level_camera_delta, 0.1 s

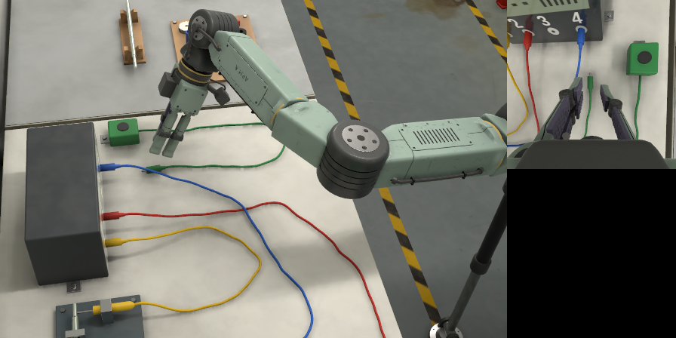R -141 1028 1018, -40 88 -25, -24 17 96, 30. Base. Camera 1876, 2 73 68, 100 -3 0

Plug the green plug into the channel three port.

R496503499
